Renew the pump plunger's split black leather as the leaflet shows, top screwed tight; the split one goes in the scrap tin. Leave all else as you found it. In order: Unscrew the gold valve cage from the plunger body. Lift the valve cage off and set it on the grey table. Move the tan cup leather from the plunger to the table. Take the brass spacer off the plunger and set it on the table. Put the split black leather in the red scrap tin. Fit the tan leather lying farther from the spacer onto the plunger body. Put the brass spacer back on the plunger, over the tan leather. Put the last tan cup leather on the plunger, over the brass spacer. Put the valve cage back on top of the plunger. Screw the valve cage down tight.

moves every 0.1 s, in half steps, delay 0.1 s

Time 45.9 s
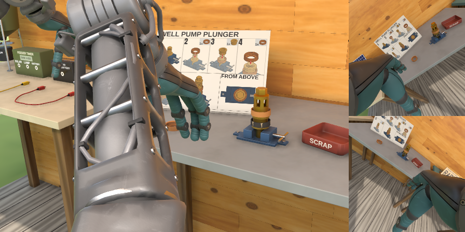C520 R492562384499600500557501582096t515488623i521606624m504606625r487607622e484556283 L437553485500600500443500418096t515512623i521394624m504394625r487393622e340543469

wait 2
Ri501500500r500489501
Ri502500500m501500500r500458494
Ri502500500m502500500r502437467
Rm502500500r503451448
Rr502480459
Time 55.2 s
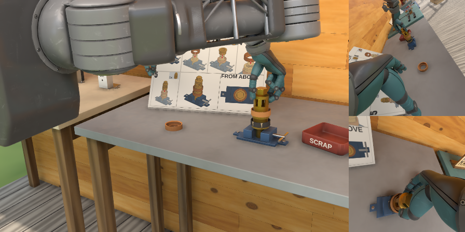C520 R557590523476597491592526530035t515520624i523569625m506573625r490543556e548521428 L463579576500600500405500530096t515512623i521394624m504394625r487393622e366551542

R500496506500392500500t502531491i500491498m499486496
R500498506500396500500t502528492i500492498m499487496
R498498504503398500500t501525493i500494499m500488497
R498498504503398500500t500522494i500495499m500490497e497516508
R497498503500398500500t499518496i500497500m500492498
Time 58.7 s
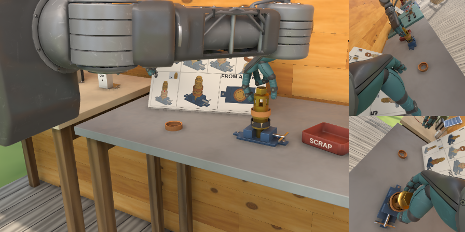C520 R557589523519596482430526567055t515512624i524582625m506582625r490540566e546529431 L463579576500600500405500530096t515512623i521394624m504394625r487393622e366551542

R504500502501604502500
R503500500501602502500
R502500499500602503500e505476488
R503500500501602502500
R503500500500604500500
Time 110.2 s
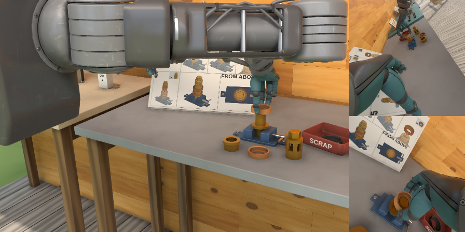C520 R556597523500600500549500587047t516517624i524580626m506579625r490543556e553527412 L463579576500600500405500530096t515512623i521394624m504394625r487393622e366551542

R500532500t500509499
R500532500
R500528500t500507499i500497500m500496499
R500522500t500503500i500499500m500498500
R500514500t500499500i500501500m500501500
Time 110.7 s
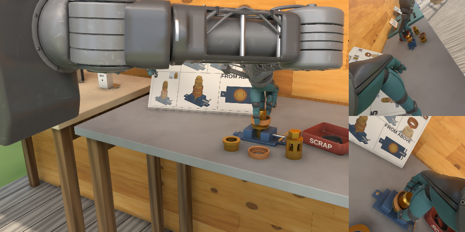C520 R556605522499600500549500587049t516516625i524581625m506580625r490543556e552531413 L463579576500600500405500530096t515512623i521394624m504394625r487393622e366551542

Rt500498500i500503500m500503500
Rt500496500i500505500m500505500
R500500500t500490500i500508500m500508500r500498504
Rt500492500i500504500m501504500r500499505
R500494500t500496500r500499505
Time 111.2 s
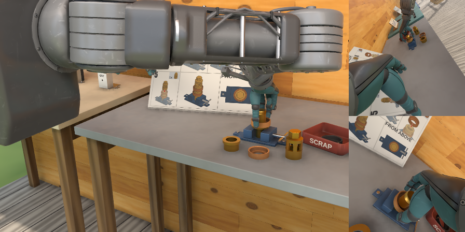C520 R556607523500600500549500587064t516508625i524588625m506587626r490542558e552532413 L463579576500600500405500530096t515512623i521394624m504394625r487393622e366551542

R500486500r500499505
R500472500r500499504e503480497
R500462500r500499503
R500450500
R496444498t500502500i500497500m500498500r500500501
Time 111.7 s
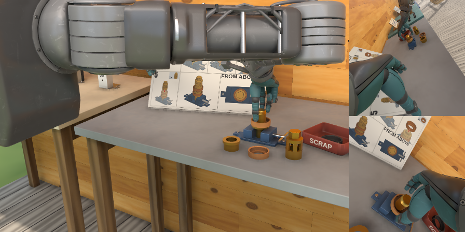C520 R556601523500600500549500587066t515506625i524588625m507587625r490541565e552529413 L463579576500600500405500530096t515512623i521394624m504394625r487393622e366551542

R484444490t500509499i499495500m500495499
R466454479t500502500i500498500m500498500
R444484466t500511499i499493500m500494499r500500499
R432518458t499497500i500501500m500501500r500499500
R432546458r500500501e501512483
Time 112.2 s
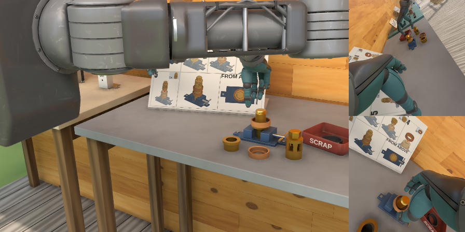C520 R547590517500600500549500587052t515515624i523582625m507582625r490541565e554525408 L463579576500600500405500530096t515512623i521394624m504394625r487393622e366551542

R439558463r500500501
R451560471t500497500
R462558477
R476542484
R488528492
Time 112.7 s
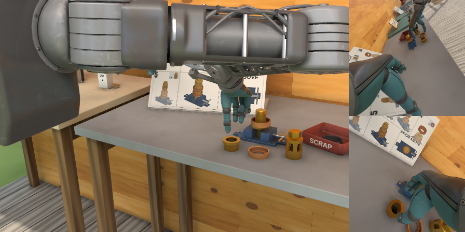C520 R534605509500600500549500587061t515508624i524585625m507585625r490540566e554530404 L463579576500600500405500530096t515512623i521394624m504394625r487393622e366551542

R496512498
R497504500
hold
hold
R500512500
R502526499
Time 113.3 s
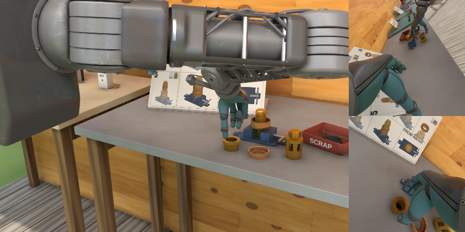C520 R533607508500600500549500587061t515508624i524585625m507585625r490540566e553532405 L463579576500600500405500530096t515512623i521394624m504394625r487393622e366551542

R500534500
R500534500t500506500i500494500m500494500e498508510
R500524500t500512500i500488500m500488500
R500512500t500507500i500492500m500492500
Rt501510499i500496500r500500499
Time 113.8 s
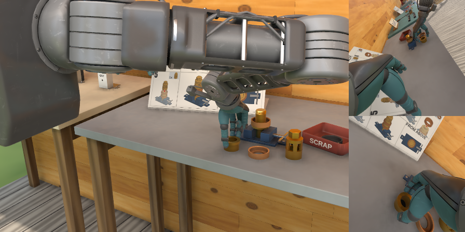C520 R533614508499600500549500587050t515514625i524579625m507579625r490540566e553534406 L463579576500600500405500530096t515512623i521394624m504394625r487393622e366551542

Rt502524494i499491498m499491497r500500497
Rt504539487i498483496m499483494
Rt504539486i498481495m499481493r500500497
Rt504541484i498476493m500477492r500500497
Rt503539485i498476494m500478493r500500497
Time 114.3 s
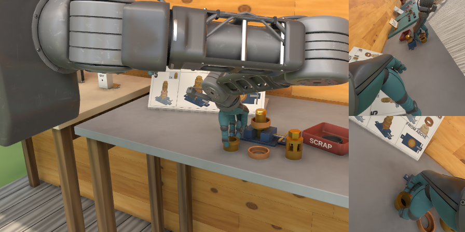C520 R532615508499600500549500587040t516521624i523575625m505576624r490540563e553535406 L463579576500600500405500530096t515512623i521394624m504394625r487393622e366551542

R501492502t502535488i498479495m500481494r500500497
R500480500t502529492i498484497m500485496r500501497
R501462502t501521495i498489498m501489498
R507446505t500512498i499493499m501493499r500501497
R520422514t500508498i499495499m501495499
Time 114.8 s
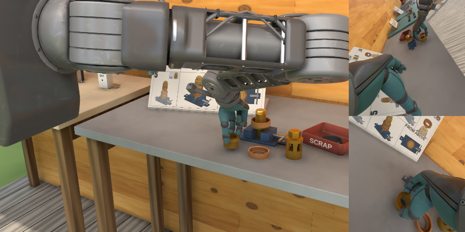C520 R533611508499600500549500587040t515520624i524575625m506575625r490541558e553533405 L463579576500600500405500530096t515512623i521394624m504394625r487393622e366551542

R534408521t500508499i499496500m500496499r500501498e505460493
R553412534t501511498i499495499m500494498e502460506
R568428542t501518497i499491499m500491498r500501500e500470513
R573454548t502527493i499487497m500487496e498480525
R573478548t503529493i498486497m500486496
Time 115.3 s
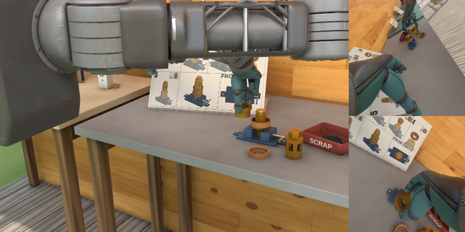C520 R542592514500600500549500587042t514518624i524574625m506575625r490542556e554525406 L463579576500600500405500530096t515512623i521394624m504394625r487393622e366551542

R555498537
R534506524502500499500t503526493
R515508508t502523495i499488498m500488497
R504502502t502520495i499490498m500490497
Rt502518496i499491498
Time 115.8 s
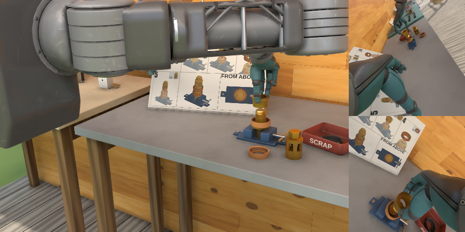C520 R556589523500600500549500587040t515519624i524574625m506575625r490543556e553524412 L463579576500600500405500530096t515512623i521394624m504394625r487393622e366552542

Rt501516497m500492498
R500500500t501516497i498492498
R502506499t501518497i498491499m500491498
R503514497t502520496i499490498
R504514499t502521495m500490497
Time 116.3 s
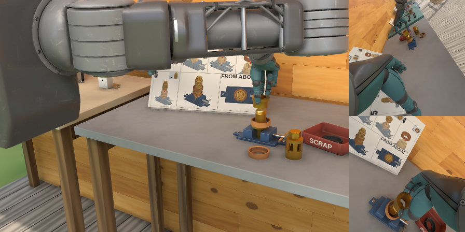C520 R556590523500600500549500587041t515518624i524574625m506575625r490543556e553525411 L463579576500600500405500530096t515512623i521394624m504394625r487393622e366552542

R503510500t502520496
R500506500t501519496
R500508500m500491497
R500512500i498491498
R500518500t502519496
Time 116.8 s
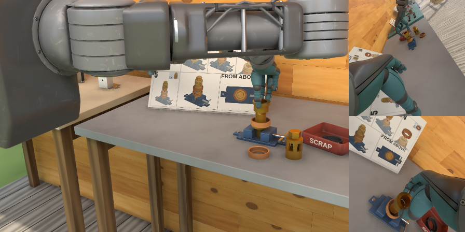C520 R557593523500600500549500587040t515519624i524574625m506574625r490543556e553526411 L463579576500600500405500530096t515512623i521394624m504394625r487393622e366552542

R500524500i498490498
R500526500t502521495m500490497
R500526500t502522495i499489498m500489497
R500526500t501517497i499491499m500492498
R501520502t500506499i499497499m500497499
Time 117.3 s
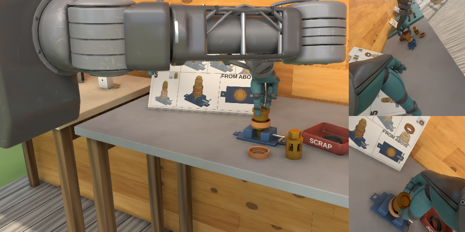C520 R556599523500600500549500587040t515519624i524574625m506574625r490543556e553529412 L463579576500600500405500530096t515512623i521394624m504394625r487393622e366552542

R501512502t500499500i500501500m500501500
Rt500497500i500503500m500503500
Rt500495500i500505500m500505500
R500500500t500490500i500510500m500510500r500498504
R499500498t500493500i500507500m500507500r500497506
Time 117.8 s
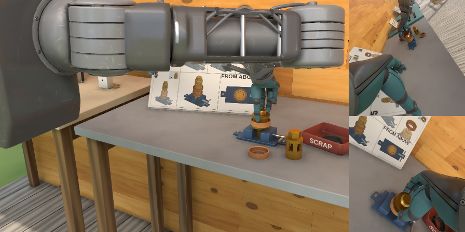C520 R557602523500600500549500587048t515515625i524577625m506578625r490543556e552530413 L463579576500600500405500530096t515512623i521394624m504394625r487393622e366552542

R499492498r500498507
R500480500r500500506e502486499
R500462500r500500504e502480496
R500448497t500497500i500503500m500503500e502478490
R496440483e506472476
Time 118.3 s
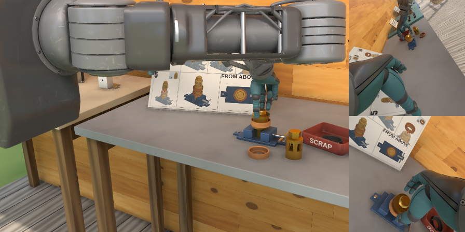C520 R556598523500600500549500587061t515508625i524584625m506585625r490540565e553528412 L463579576500600500405500530096t515512623i521394624m504394625r487393622e366551542

R490444464t500498500i500503500e509474458
R484478435
R478518419
R478556419
R481572429
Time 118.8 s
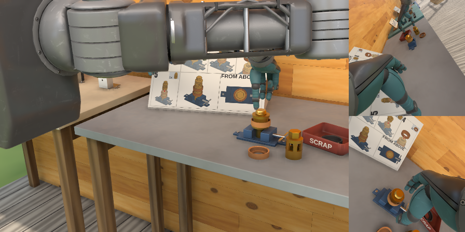C520 R553590511500600501549499587067t515506625i524588625m507588625r490540566e554524399 L463579576500600500405500530096t515512623i521394624m504394625r487393622e366552542

R486578444
R489574459
R493558474e498510491
R495536485e499504498
R500516494
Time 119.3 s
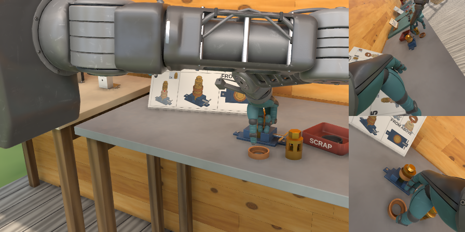C520 R549608497500600500549500587067t515506625i524588625m507588625r490540566e554530390 L463579576500600500405500530096t515512623i521394624m504394625r487393622e366551542

hold
R500500500
hold
hold
R500512500499498498500
R500524500
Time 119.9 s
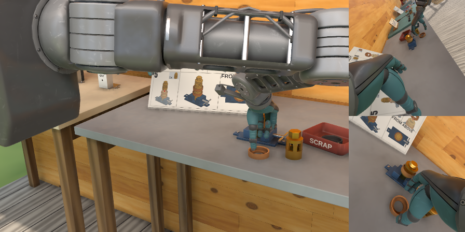C520 R549610496500600500549500587067t515506625i524588625m507588625r490540566e554530390 L463579576500600500405500530096t515512623i521394624m504394625r487393622e366551542

R500532500500500500500
R500532500t500505500i500494500m500494500
R500524500t500503500i500498500m500498500
R500514500t501518499i499491500m500491499r500500498
Rt500504500i500495500m500495500r500500501
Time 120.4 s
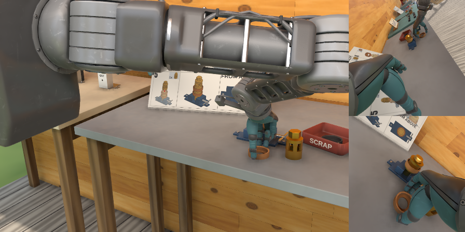C520 R549618496500600500549500587060t515509625i524584625m507584625r490540566e554533391 L463579576500600500405500530096t515512623i521394624m504394625r487393622e366551542

Rt500503500i500495500m500495500r500500501
Rt500510498i500495499m500495499r500501500
Rt502530493i499488498m499488497r500500497
Rt504544485i498480496m499481494
R500498500t504539488i498481497r500500497
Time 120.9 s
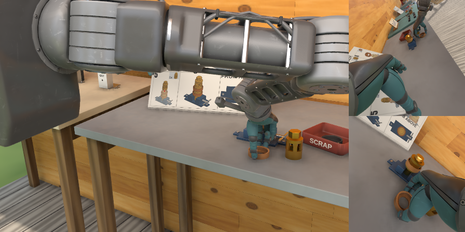C520 R549618496500600500549500587049t515515624i524580625m506580625r490541565e554533392 L463579576500600500405500530096t515512623i521394624m504394625r487393622e366551542

R500492500t503533491m500482496r500500497
R500482500t501524494i499485498m500486497r500500497
R501464504t500517497i499490499m500491499r500500497
R502446509t500512498i499493499m500493499r500501497
R505424522t500509499i499495500m500495499r500501497
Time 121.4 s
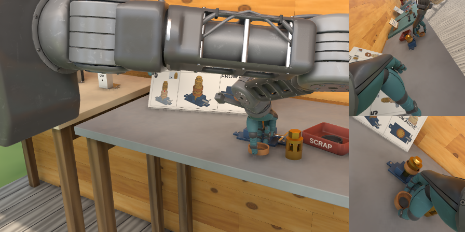C520 R549614496500600500549500587044t515519624i524578625m506578625r490540560e554532391 L463579576500600500405500530096t515512623i521394624m504394625r487393622e366551542

R509410538t500507499i500496500m500496499e504466517
R515414561t500505499i500497500m501497499r500501499
R520430578t500504500i500498500m501498500r500501501
R520456588r500500502
R521482585t501510499i499496499m500496499
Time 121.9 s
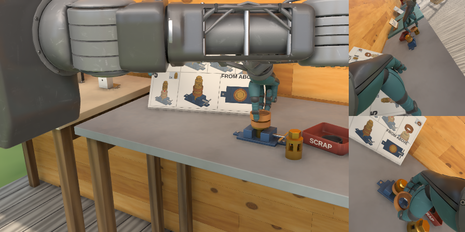C520 R553594509500600500549500587048t515515624i524579626m507579625r490542557e554525398 L463579576500600500405500530096t515512623i521394624m504394625r487393622e366552542

R515500564t501514497i499494499m500494498r499500500
R510508539t501515497r500501498
R504508517t501514498m500493499
Rt501515498i499492499m500492499r500501498
hold
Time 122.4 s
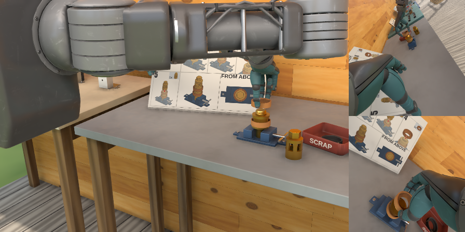C520 R556593523500600500549500587047t515517624i524579625m507579625r490543557e553526412 L463579576500600500405500530096t515512623i521394624m504394625r487393622e366552542

Rt501514498i499493499
Rt501511499i499494500m500494499
R500506497t501509499i499495500m500495499
R502514496t501509499i500496500m500496499
R500516497t500508499
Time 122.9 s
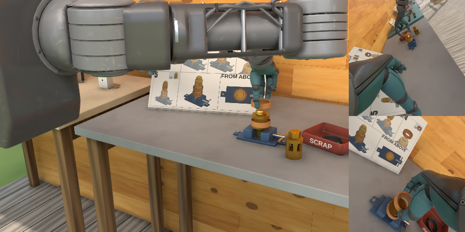C520 R556593523500600500549500587047t515516624i524579626m507579625r490543556e553526412 L463579576500600500405500530096t515512623i521394624m504394625r487393622e366552542

R500510500
R500508500
R500508500t500509499
R500512500t501510499e498500504
R500514500t500508499i499497499m500496499e498500504
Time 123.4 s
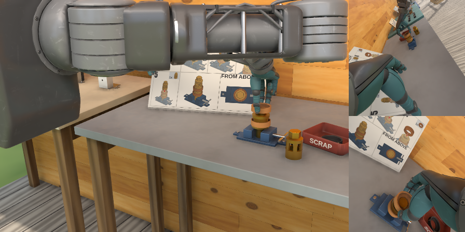C520 R556596523500600500549500587048t515516624i524579626m507579625r490543556e553527412 L463579576500600500405500530096t515512623i521394624m504394625r487393622e366552542

R500512500t500502500i500499500m500499500e500500503
R500510500t500499500i500501500m500501500
R500502500t500497500i500503500m500503500
Rt500495500i500505500m500505500
Rt500490500i500508500m500508500r500498504
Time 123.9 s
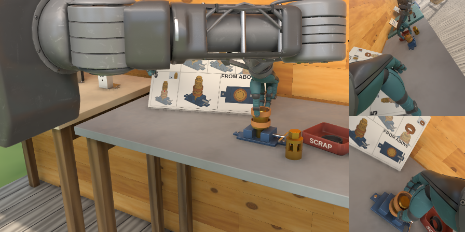C520 R556599523500600500549500587052t515514625i524581625m507581625r490543556e553528413 L463579576500600500405500530096t515512623i521394624m504394625r487393622e366551542

Rt500493500i500505500m500505500r500499505
R500494500r500499505
R500486500r500499505
R500476500r500499505
R502470496498500501500t500504500i499496500m500496500
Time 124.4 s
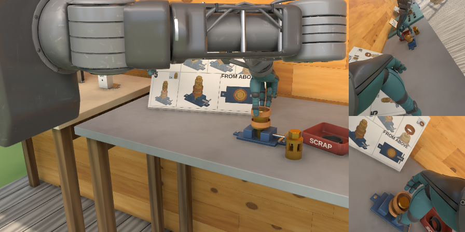C520 R556597523500600500549500587067t515506625i524588625m507588625r490541562e553527412 L463579576500600500405500530096t515512623i521394624m504394625r487393622e366551542

R508470482495500504500t500511500i499495500m500495499r500500501
R518472466491500505500t500503500i500497500m500497500r500500501
R531484444487500506500t500513499i500493500m500493499r500500499
R538494428484500509500t500497500i500501500m500500501r500500501
R542504419482500510500i500502500m500502500e505488448
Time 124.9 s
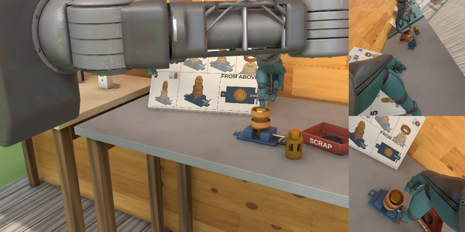C520 R560591516497600494549506587053t515514625i524582625m507582625r490541566e554524407 L463579576500600500405500530096t515512623i521394624m504394625r487393622e366551542

R542506419484500509500
R538510428485500507500
R532512439487500509500
R523508456490500506500
R515504474494500502500
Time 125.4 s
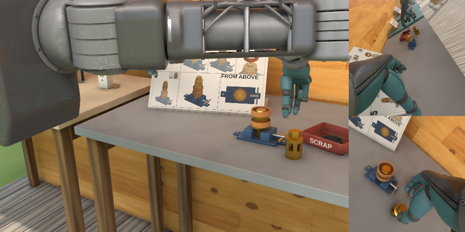C520 R569592495489597480547523585059t515510625i524584625m507584625r490541566e554523394 L463579576500600500405500530096t515512623i521394624m504394625r487393622e366551542

R506502489
R502502496498500501500
hold
hold
R501522502500508500500
